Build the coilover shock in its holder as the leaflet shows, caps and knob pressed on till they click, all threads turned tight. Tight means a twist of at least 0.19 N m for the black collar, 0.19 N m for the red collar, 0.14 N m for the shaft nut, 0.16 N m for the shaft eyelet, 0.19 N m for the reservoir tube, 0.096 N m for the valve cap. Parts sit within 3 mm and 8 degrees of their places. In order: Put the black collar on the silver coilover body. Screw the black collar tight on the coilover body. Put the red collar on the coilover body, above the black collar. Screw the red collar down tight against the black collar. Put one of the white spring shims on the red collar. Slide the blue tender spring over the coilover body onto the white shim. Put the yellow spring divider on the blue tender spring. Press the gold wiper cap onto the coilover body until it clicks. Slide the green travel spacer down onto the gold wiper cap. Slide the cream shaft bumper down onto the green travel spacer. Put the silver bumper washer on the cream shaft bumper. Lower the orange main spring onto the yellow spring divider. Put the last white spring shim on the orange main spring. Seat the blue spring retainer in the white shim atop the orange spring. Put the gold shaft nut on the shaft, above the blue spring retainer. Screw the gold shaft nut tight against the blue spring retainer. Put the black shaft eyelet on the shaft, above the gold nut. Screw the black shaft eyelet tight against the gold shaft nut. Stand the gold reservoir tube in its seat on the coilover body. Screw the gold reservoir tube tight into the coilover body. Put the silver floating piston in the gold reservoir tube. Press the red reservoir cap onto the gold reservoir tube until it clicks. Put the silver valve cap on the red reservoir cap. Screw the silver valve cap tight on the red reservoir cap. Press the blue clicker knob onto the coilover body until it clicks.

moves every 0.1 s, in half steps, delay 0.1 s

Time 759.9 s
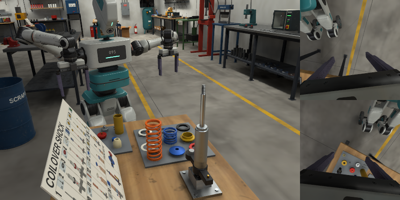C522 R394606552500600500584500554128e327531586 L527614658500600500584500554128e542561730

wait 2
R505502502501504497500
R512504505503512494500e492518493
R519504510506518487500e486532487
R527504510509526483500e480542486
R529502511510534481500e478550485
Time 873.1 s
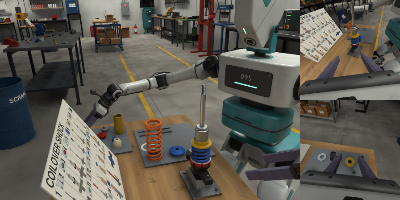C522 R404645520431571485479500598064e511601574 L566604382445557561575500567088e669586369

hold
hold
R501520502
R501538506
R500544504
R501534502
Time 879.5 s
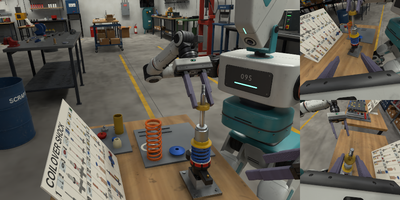C522 R538584428515571431402500479045e498578529 L566604382445557561575500567088e669586369

R500568500500500500500
R498550501
R498534501
R498522501
R499512503
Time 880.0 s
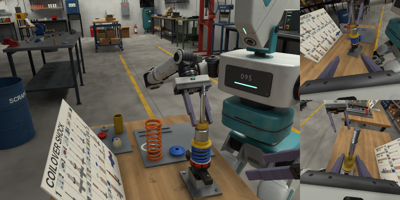C522 R538596428515571431402500479045e499586533 L566604382445557561575500567088e669586369

hold
R500500500
hold
hold
R500504500
R499506498
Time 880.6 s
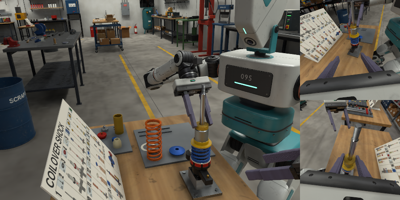C522 R538597428515571431402500479045e499586533 L566604382445557561575500567088e669586369

R500510500
R499512498
R499516498
R499518498
hold
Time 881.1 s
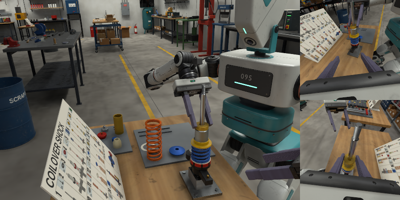C522 R538597428515570430402500479045e499587533 L566604382445557561575500567088e669586369

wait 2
R498512501
R498506501
R499500503
R498496504
R499494503
hold
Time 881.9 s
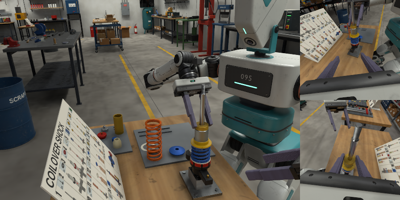C522 R538597428515571431402500479045e499586533 L566604382445557561575500567088e670586369

hold
R498494501500500500514
hold
hold
hold
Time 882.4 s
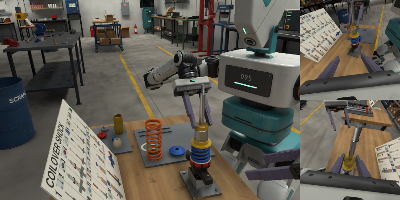C522 R538597428515571431402500479055e499586533 L566604382445557561575500567088e669586369

R502500503500500500500
R501504502
hold
hold
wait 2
R496494521
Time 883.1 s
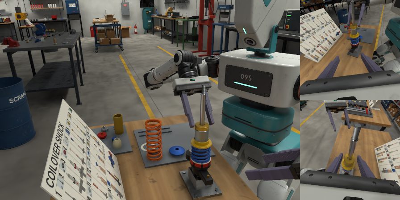C522 R538597429515571431402500479059e499586533 L566604382445557561575500567088e669586369

R489488545
R475486558
R462490558500500500497
R439500551
R417510540
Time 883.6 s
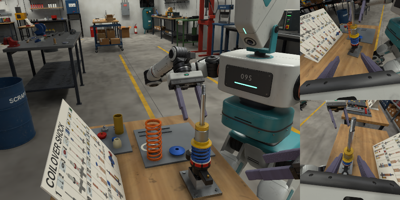C522 R531594441514570431402500479059e499586550 L566604382445557561575500567088e669586369

R399516537
R388518538500500500494
R385520540
R386524542
R390532546
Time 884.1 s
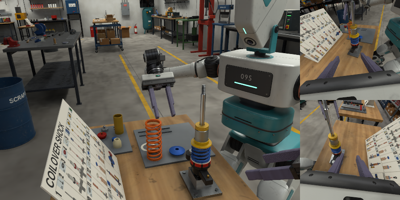C522 R499599453515570431402500479050e503589564 L566604382445557561574500567088e670586369

R394538549
R398546551501502502500
R402552554
R405558556501506502500
R406558558501510502500
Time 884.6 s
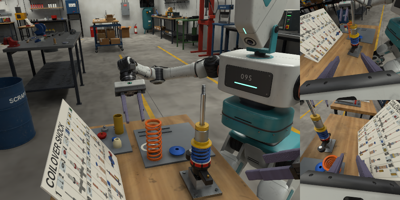C522 R474611466515571431402500480050e506592569 L566604382445557561574500567088e670586369

R404558557501514502500
R402556554502520499500
R401554552500526500500
R401554549501528502500
R410550544501528502500
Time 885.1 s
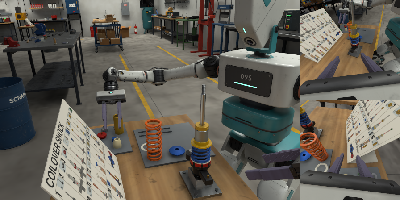C522 R444628483501571429400501499050e506594569 L566604382445557561574500567088e670586369

R424548532501524502500
R444554515501518502500
R466560496501512502500
R481554488
R492542486
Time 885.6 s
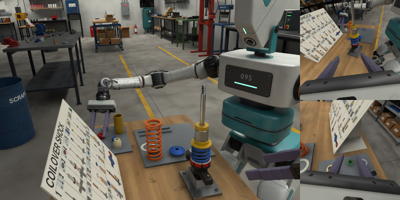C522 R431643486491571430401500513050e506598564 L566604382445557561574500567088e670586369

R497522490
R500506496
hold
hold
hold
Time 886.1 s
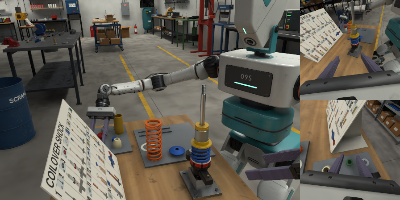C522 R431646485490571430401500514050e506599563 L566604382445557561575500567088e669586369

R499518503
R498536505
R498542504
R498536501
R500520500
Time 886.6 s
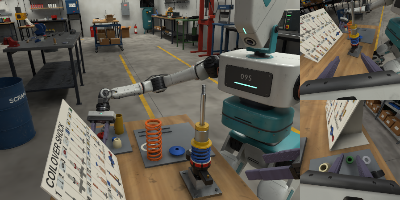C522 R430653486490571430401500513050e506602561 L566604382445557561575500567088e669586369

hold
R500500500
R500500500500500500471
hold
hold
hold
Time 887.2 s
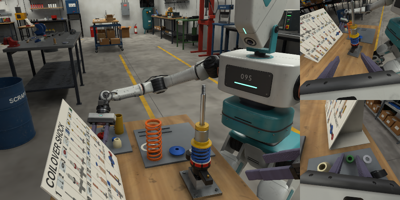C522 R430654486490571430401500514031e506602561 L566604382445557561575500567088e669586369

hold
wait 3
R500476500
R504452500
R519432496500496500500
R538420490499490498500
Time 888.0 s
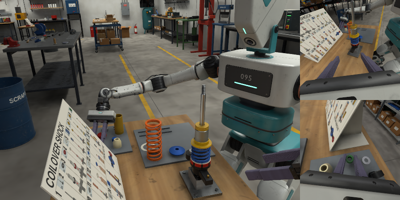C522 R431647486490571430401500513030e506599565 L566604382445557561575500567088e669586369

R560414484499486498500
R579414478500482500500
R588416473498482501500
R590418467497482499500
R591422458498484497500
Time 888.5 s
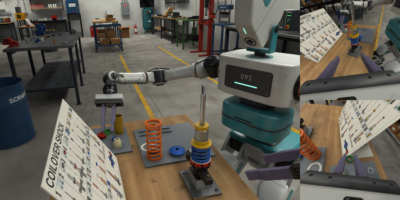C522 R453622479500570429400499498030e508593574 L566604382445557561575500567088e669586369

R590426451499488498500
R590432444497490499500
R590434440497490499500
R589434438499490498500
R589434438499492498500
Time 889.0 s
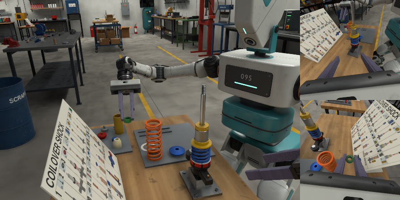C522 R478603464508570429401500489030e506589570 L566604382445557561575500567088e669586369

R589436438497492499500
R587434439497492499500
R585430443499494498500
R581424447500494500500
R577416454500494500500
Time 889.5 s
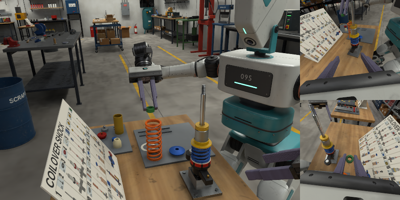C522 R501584448512569429401500483030e500583554 L566604382445557561575500567088e669586369

R571408460500496500500
R567402464502496499500
R567404469
R569418468500498500500
R572438464501498502500
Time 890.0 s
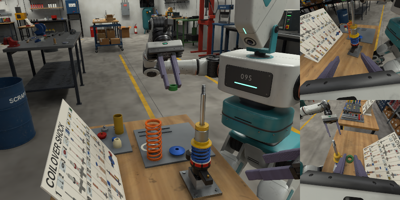C522 R521558438514570430402500480030e498566534 L566604382445557561575500567088e669586369

R572464461
R571488462
R558502469
R543506478
R521504488
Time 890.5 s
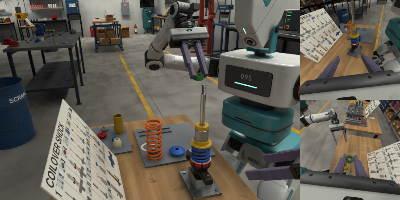C522 R538555429514571431402500480030e501558523 L566604382445557561575500567088e669586369

hold
R500500500
hold
hold
R500516500
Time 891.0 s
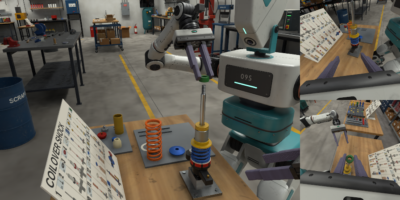C522 R538555428514570431402500480030e501558522 L566604382445557561575500567088e669586369

R500532500
R500540500
R500546500
R500564500
R500582500
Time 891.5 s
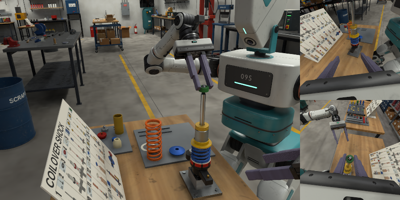C522 R538567428514570430402500480030e499566525 L566604382445557561575500567088e669586369

R498594501
R500594500
R500582500
R500564500502500499500
R501544502
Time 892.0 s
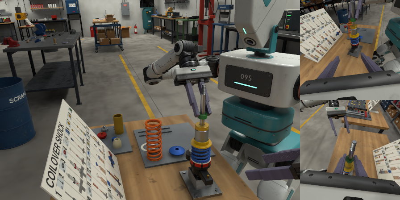C522 R538591428515571431402500479030e498581532 L566604382445557561575500567088e669586369

R501528502
R500514500
hold
R500502500
hold
R500502500500500500514
hold
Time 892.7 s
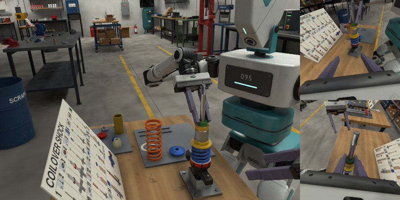C522 R538593428514570430402500480030e498583533 L566604382445557561575500567088e669586369

hold
hold
hold
hold
R495492524
R485484547500502500500
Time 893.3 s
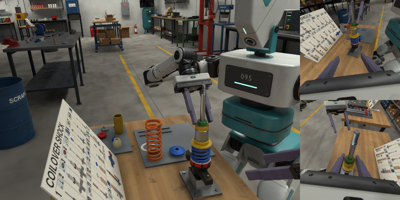C522 R538594429515571431402500479044e498583535 L566604382445557561575500567088e669586369

R467488555503510501500
R449498552507518501503
R422510542512530500500
R399522537514544501504
R386530537515552498500
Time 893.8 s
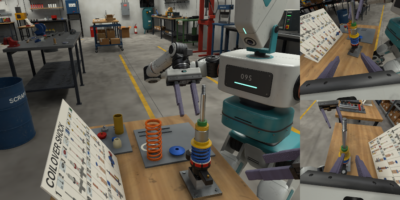C522 R521594443498576435400500503048e498580548 L566604382445557561575500567088e669586369

R380532543513554499500
R382536551509556500500
R387542560506558499500e510498550
R392546568502558499500e514506557
R399548573499558503500e516512557
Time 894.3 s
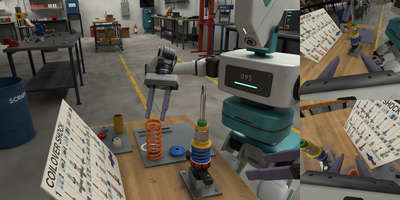C522 R489605458469580449416501554048e501581560 L566604382445557561575500567088e670586369

R407552578498558504500
R414552583499562503500
R420554589502564499500
R425556591502566499500
R431558590502566499500
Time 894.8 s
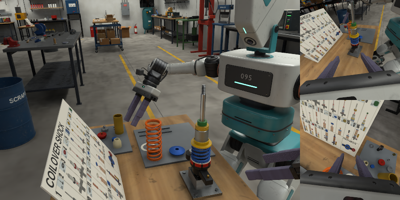C522 R465619482445580476460501592048e505584571 L566604382445557561574500567088e670585369

R437558584502562496500
R446564563502546496500
R457568538502528499500
R469560518501512502500
R480546505
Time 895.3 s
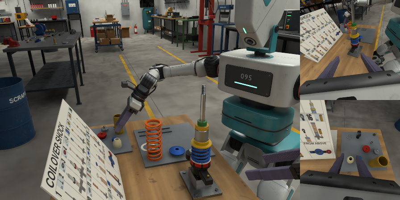C522 R452635496442581498496500600048e506590571 L566604382445557561574500567088e670585369

R491524500500500500500
hold
hold
hold
hold
R500520500
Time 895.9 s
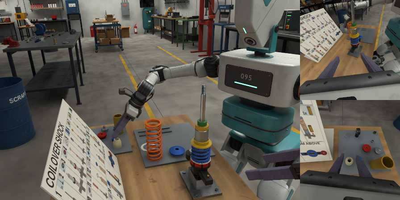C522 R450640497441581498496500600048e506590571 L566604382445557561575500567088e670585369

R500540500
R500548500
R500544500
R500540500e501506502
R500534500
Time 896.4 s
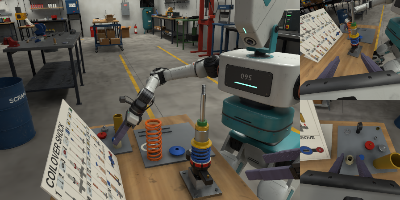C522 R450651497442581498496500600048e507594571 L566604382445557561575500567088e669586369

R498518501
hold
hold
R500500500500500500481
hold
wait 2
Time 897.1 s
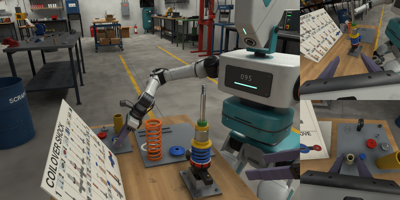C522 R450654497441581498496500600041e507594571 L566604382445557561575500567088e669586369

hold
hold
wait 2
R500474500
R502448496500496500500
R512428481500484500500
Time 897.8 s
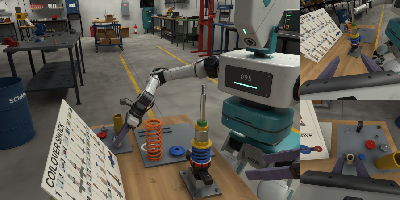C522 R451646496441581496493500600038e507592571 L566604382445557561575500567088e669586369

R521420465500468500500
R534414446500450500500
R545414433498438501500
R554416428498434501500
R561416429498434501500
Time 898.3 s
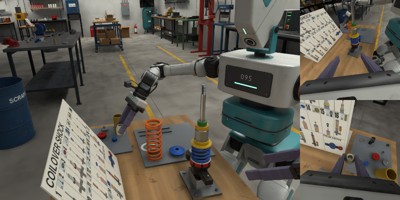C522 R462623480451580467444500583038e507585574 L566604382445557561575500567088e669586369

R567418432498434501500
R576420436498434501500e492476491
R586422437498434501500e489476485
R593424440498434501500
R595426441497436499500
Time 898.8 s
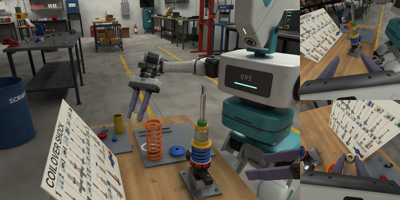C522 R483603464475579445409499540038e504579570 L566604382445557561575500567088e669586369

R595424444497438499500
R591422446498442501500
R588418448500448500500
R581410452500460500500
R574404456500470500500
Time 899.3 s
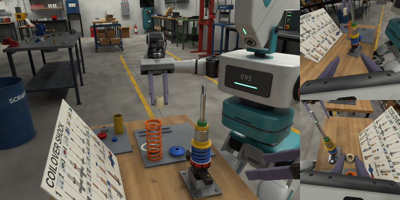C522 R509578448507579439401500488038e498572551 L566604382445557561575500567088e669586369

R568398461502482499500
R563396462504490500500
R561410458503494501500
R564430455503496501500
R566460451
